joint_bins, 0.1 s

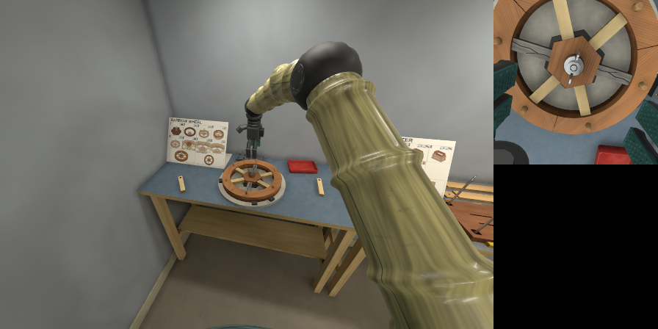R joints 126 -15 14 60 -4 -64 116, 913 84 196, 0 -1 -100, 100 -7 0, 112. Torso joints 650. Base. Head 8 35. Camera 137 12 658, 81 11 -57, 14 -99 0

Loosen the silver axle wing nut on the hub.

129 128 128 130 128 129 128 255 128 129 128 129 128 128
